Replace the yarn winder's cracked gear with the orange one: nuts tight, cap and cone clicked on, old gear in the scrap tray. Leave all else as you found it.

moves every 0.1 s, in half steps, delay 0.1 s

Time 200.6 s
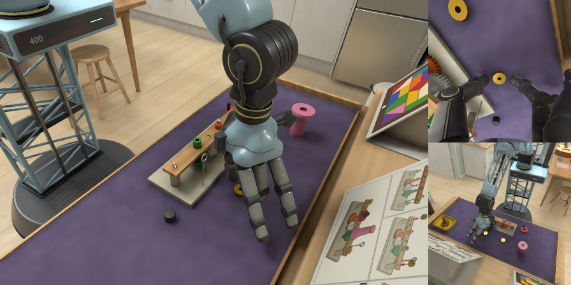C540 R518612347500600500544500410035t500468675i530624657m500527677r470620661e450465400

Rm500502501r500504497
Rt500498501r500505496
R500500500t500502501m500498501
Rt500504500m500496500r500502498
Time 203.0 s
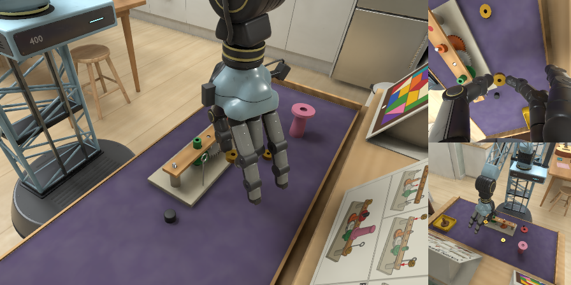C540 R511586348501600499555499417022t500476675i530598675m500522677r470601673e439450406

R426462505502464502500e433454498
R425484503502464502500
R426502505500464500500i500499500r500497501
R430524506500466500500
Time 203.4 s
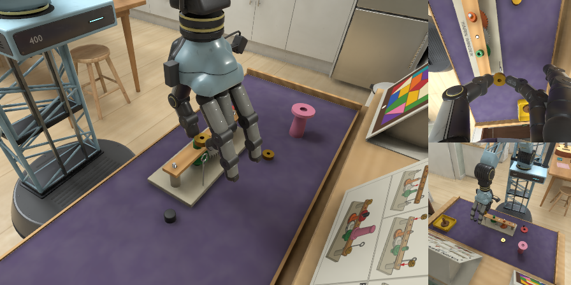C540 R494580349501600500577499436022t500476675i530595676m500522677r470596676e423439407

R436544505500470502500
R456554502500478502500
R476550500500488502500
R490534500
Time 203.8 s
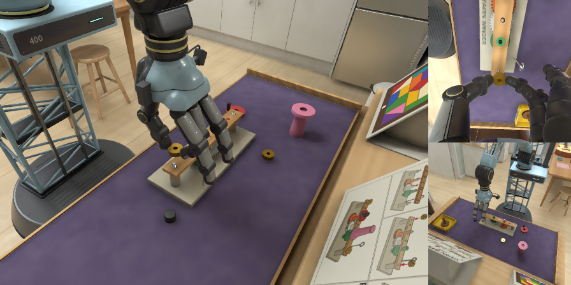C540 R484589350501600500586499449022t500476675i530594676m500522677r470595676e420439403

R498516500500498500500
hold
hold
hold
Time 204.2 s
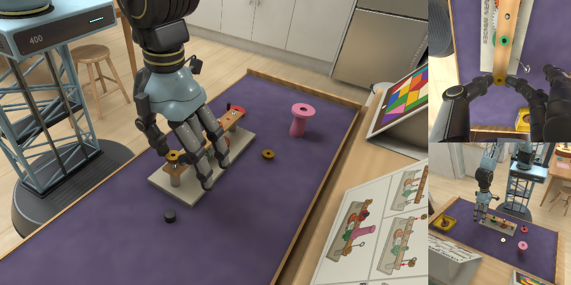C540 R484591350501600500587499450022t500476675i530594676m500522677r470595676e420440402

R500502502
R500506502
R500510502
R500512500
R500512500
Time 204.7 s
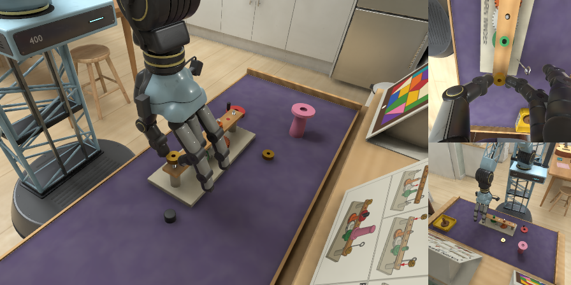C540 R484593350501600500587499450022t500476675i530594676m500522677r470595676e421441402

R500512500
R500510500
hold
R500498500
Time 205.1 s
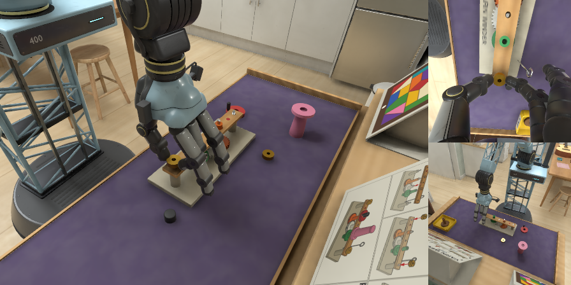C540 R484595350501600500587499450022t500476675i530594676m500522677r470595676e422442401

hold
hold
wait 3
R500500502500542500500
R498502502502584500500
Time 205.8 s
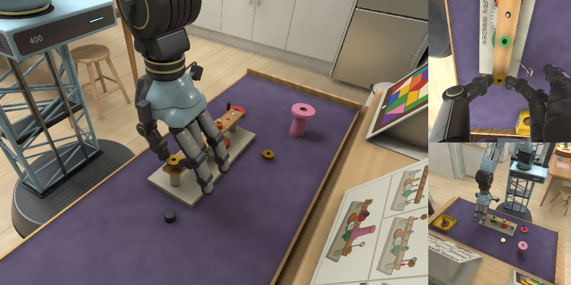C540 R484594350501600500581499442022t500476675i530594676m500522677r470595676e423441402

R500502502502604500500
R500500500500604500500
R500500502500606500500
R500500502500606500500
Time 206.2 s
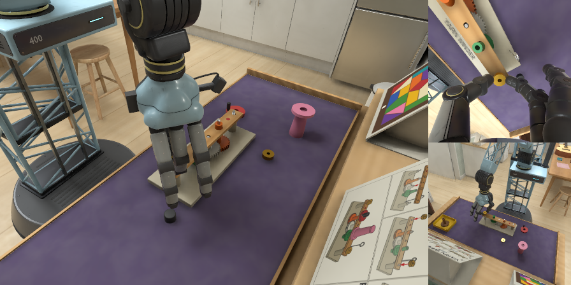C540 R484594350501600500529500404022t500476675i530594676m500522677r470595676e428441407

R500502502502604500500
R500500500502604500500
R500500502502604500500
R500500502500604500500
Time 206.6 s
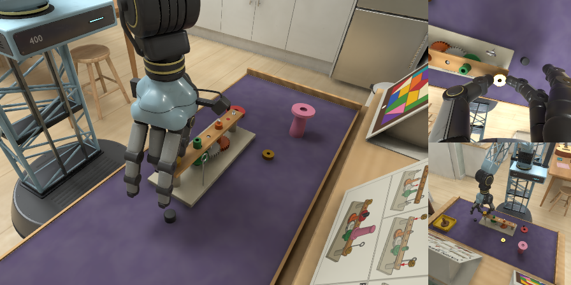C540 R484595350501600500448501415022t500476675i530594676m500522677r470595676e436443416

R500502502500604502500t500508497m500487496
R500502502502604502500t500503499m500496499
R500502502502600500500t500499500m500501500
R498500502500538500500
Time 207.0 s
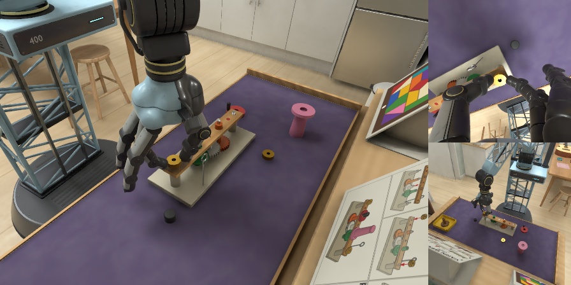C540 R484595350500600500407501464024t500476675i530594676m500523678r470595676e442444421

R498500500498458500500t500499500
R500500498498406500500t500499500m500500499
R500500498500394500500t500497500m500501500
R500500500500394500500t500497500m500502500
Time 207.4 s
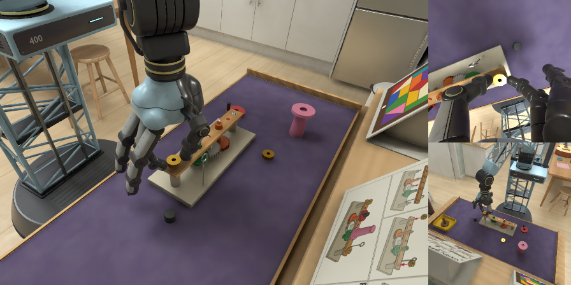C540 R484595350500600500421500439027t500474676i530594676m500525678r470595676e441444421

R500500500500394500500t500498500
R498500500498396500500
R500498500498396500500i500509496r500509496
R500498500500396500500t500499500i500519490r500519490
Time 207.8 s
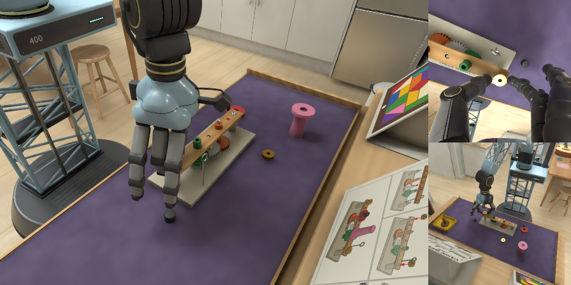C540 R484595350500600499485499401031t500472676i530594676m500526678r470595676e435442414

R500500498500396500500i500520489r500520488
R498500498500396500500t500501500i500522484r500521485e460498458
R498500500500396500500t500504500i500514489m500496500r500514489
R498500500500396500500
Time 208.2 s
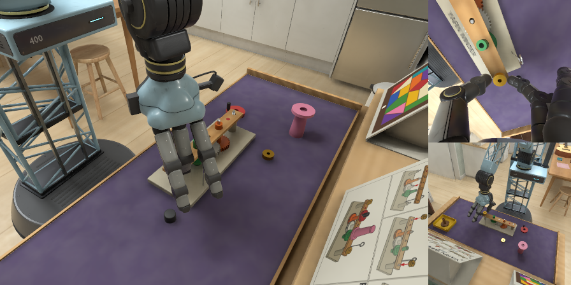C540 R484595350500600500564499423030t500472676i530621660m500526678r470621660e425441404

R500502500500448500500t500504500m500496500
R500500500502528500500t500502499i500499500m500496499r500500501
R500500502502586500500t500506498i500494505m500490497r500494505
R500500502502606500500t500510496i500493506m500484494r500493506
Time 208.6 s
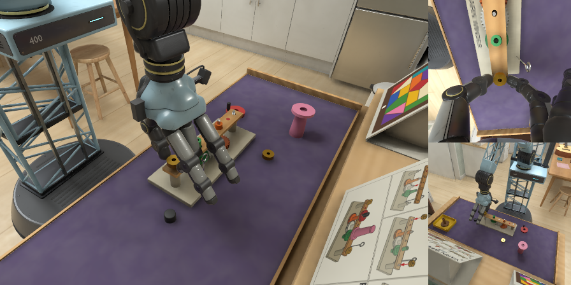C540 R484595350500600500562500421025t500475675i530622659m500523678r470623658e425441404

R500500502500608500500i500492506m500484494r500490508
R500500500500606500500t500510497i500492506m500483494r500494505
R500500500500604500500i500492506r500496503
R500500500500604500500i500492505r500498502
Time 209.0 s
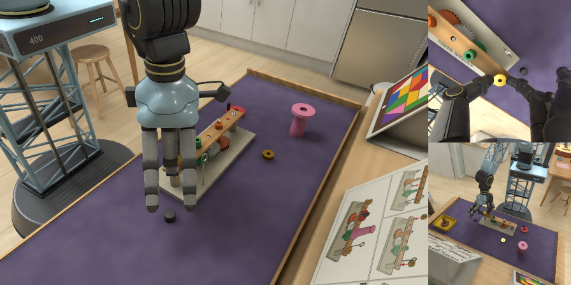C540 R484595350500600500499500400023t500476675i530613666m500522677r470611668e431442410

R500500500500604500500i500492505r500498501
R500500502500604500500i500492505r500498501
R500500500502604500500i500492504m500485495
R500500500502604500500t500505499i500498501m500493498
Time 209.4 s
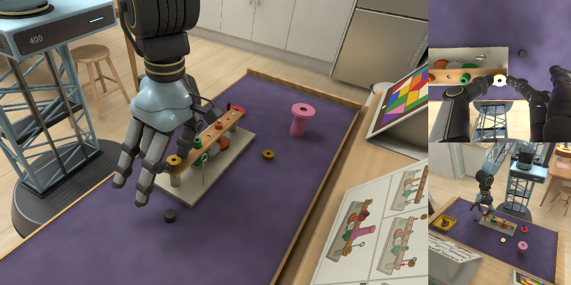C540 R484595350501600500431500427023t500476675i530604672m500522677r470605672e438443417

R500500500500604500500t500499500i500504497m500499500
R500500502500566500500m500501500r500505497
R500500502500488500500
R498500498500424500500t500499500i500502499m500500499
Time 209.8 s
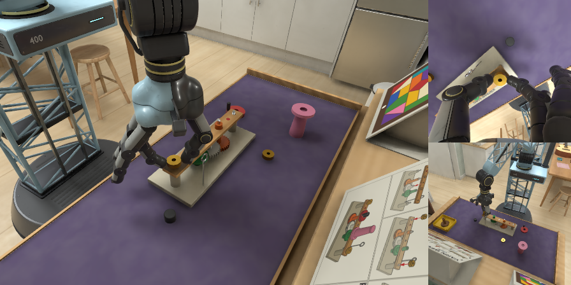C540 R484595350501600500405501469026t500475675i530606670m500524678r470606671e444445423

R498500498498398500500t500498500m500501500
R500500500498394500500
R500498500498394500500t500499499m500501500
R500498500500394500500
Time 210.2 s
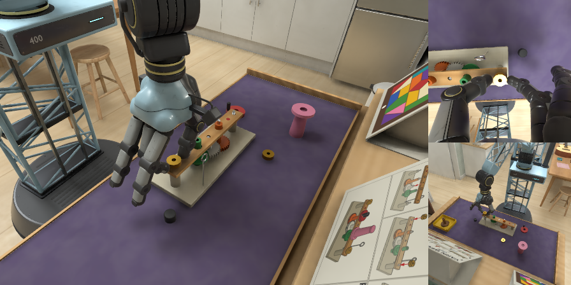C540 R484595350500600500451500413029t500473675i530607670m500525678r470609670e437443416

R500500500500396500500t500499500i500502499r500502498
R500500500500396500500i500506497r500505496
R500498500500396500500i500507496r500507495e460496460
R500498500500396500500i500507495m500501500r500506496
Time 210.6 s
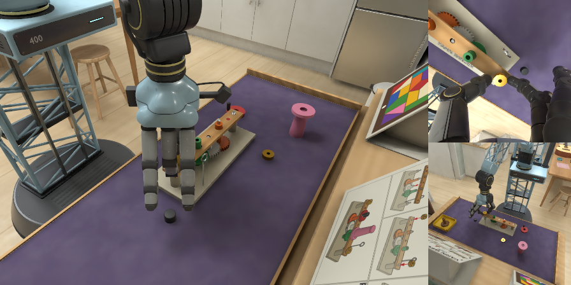C540 R484595350500600500515500401030t500472675i530612667m500526678r470608671e432442411

R498500498500396500500t500501501i500512490m500498501r500516487
R500500500500396500500t500503501m500496501
R500500500500420500500t500504500
R500500500500496500500t500502500i500502498m500496499
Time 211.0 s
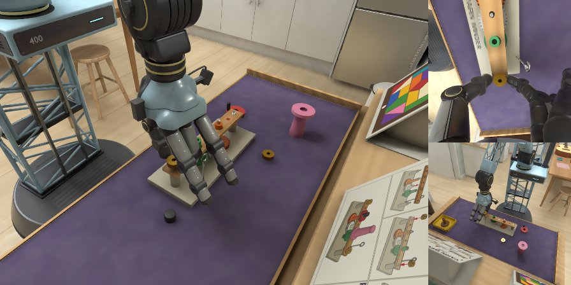C540 R484595350500600500578500437027t500473676i530623658m500524679r470620661e424442403

R500500500500568500500t500505498i500496504m500491496r500501499
R500500502500602500500t500509497i500493506m500485494r500497502
R498500500500606500500t500510496i500493506m500484493r500493505
R498500500502606500500t500511497i500490508m500483494r500493505
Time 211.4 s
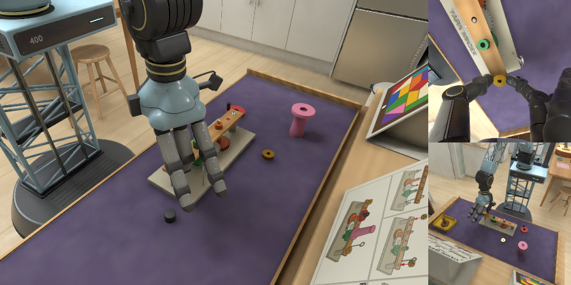C540 R484595350500600500535500406023t500476675i530617664m500522678r470614666e429442408

R500500500502606500500i500493505r500496503
R498498500500604500500t500510497i500495503r500499500
R498498502500604500500r500501499
R500500502500604500500i500501499r500501499
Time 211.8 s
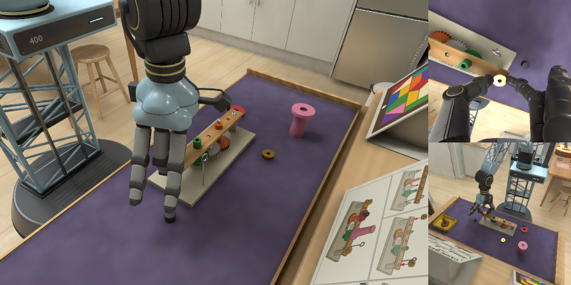C540 R484595350500600500461500408023t500476675i530605672m500522678r470605672e436443415

R500500502500604500500
R498500502500604500500t500507498i500503498m500489497r500503498
R498500502500604500500t500502499i500501499m500497499r500502499
R500500500502598500500t500499500m500501500
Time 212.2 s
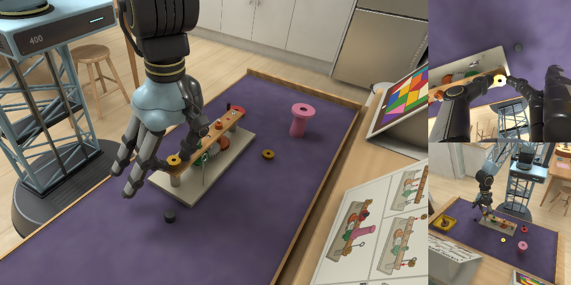C540 R484595350501600500413501451023t500476676i530603673m500522678r470603673e441444420

R500500502500564500500i500502499r500502499
Rt500499500
Rt500499500m500500499
Rt500497500i500505497m500502500r500503498
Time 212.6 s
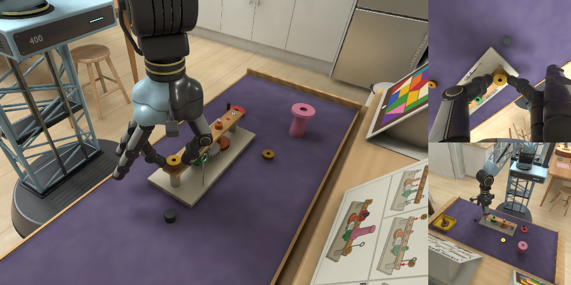C540 R484595350501600499401501486027t500474676i530603673m500525678r470605672e446446425

R500500498500492500500t500497500m500502500
R500500500500458500500t500498500
R498500498500420502500i500508495r500507495
R498500500500400500500t500499500i500508494r500511492
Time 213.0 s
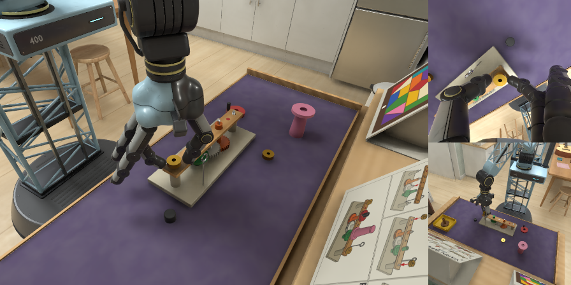C540 R484595350500600500409500459031t500472676i530607671m500526678r470608670e443445422

R500498500500396500500i500514490
R500498500500396500500i500511492r500509492
R500498500500394500500i500508494r500507494e460490460
R500500500500394500500i500506495r500507494
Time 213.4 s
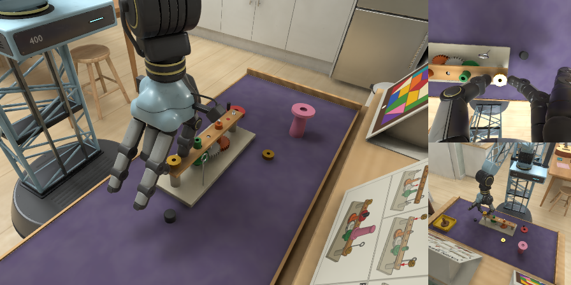C540 R484595350500600500461500408032t500471676i530619662m500527678r470620661e436443415

R500498498500396500500i500506495
R500500500500396500500
R500500500500396498500
R498500500500396498500t500502500m500499500
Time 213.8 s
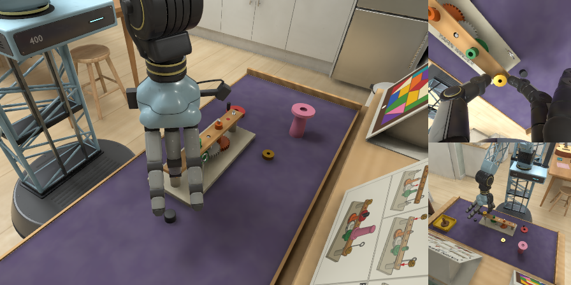C540 R484595350500600500535500406032t500471676i530623658m500527678r470625657e429442408

R498498498500398500500t500505500m500495500
R500500500500402500500
R500500500500464500500t500502500i500501499m500498500
R500500500500544500500t500504499i500499501m500493498r500498502
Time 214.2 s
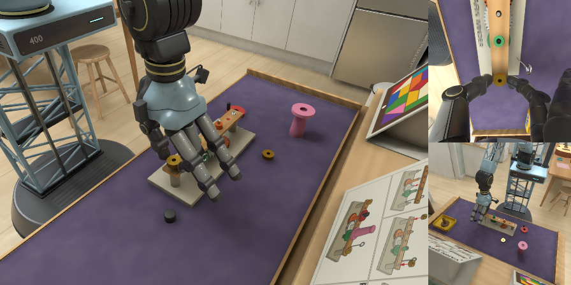C540 R484595350500600500582500443026t500474676i530623658m500524678r470625657e424442403

R500500502500594500500t500508497i500495504m500487495r500494505
R500500502500606500500t500510496i500492507m500483493r500491508
R498500500502606500500i500492507m500484494r500492507
R500500500502604500500t500511497i500492506m500483494r500492506
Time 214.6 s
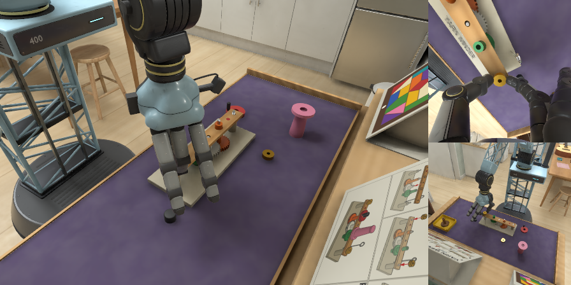C540 R484595350500600500533500405023t500476675i530617663m500522677r470618663e428442407

R500500500500604500500t500510497i500493505r500492506
R500498500500604500500i500495503
R500500502500604500500r500498501
R498500500500604500500e530506531
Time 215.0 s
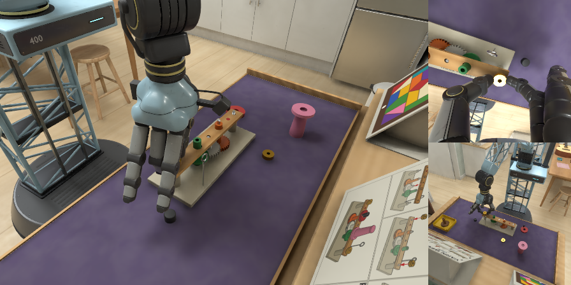C540 R484595350501600500459500409023t500476675i530605672m500522677r470609670e435443414

R500500502500604500500t500509497m500486495
R500500502502604500500t500504499i500503498m500494498
R500500502502604500500t500499500i500502499m500501500
R500500502500552500500r500500501
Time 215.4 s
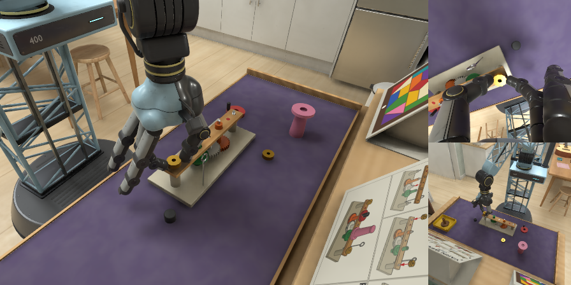C540 R484595350501600500405501470024t500475676i530602674m500523678r470608670e444445422

R498500500498472500500t500499500
R498500498498414500500t500499500m500499500r500500501
R500500498500396500500t500497500i500503498m500501500r500502499
R500498500500394502500i500503498
